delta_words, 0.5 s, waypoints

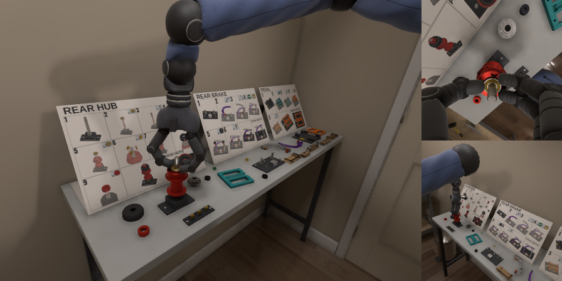R -75 300 523, -2 100 -2, 99 1 -13, 21, tips 0 -23 159, 15 19 160, -15 22 161. Base. Camera 421, 2 38 93, 100 -7 0

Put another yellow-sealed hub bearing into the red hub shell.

R right 0 tipaway 0 open 5t500497500i500503500m500503500 B500500500
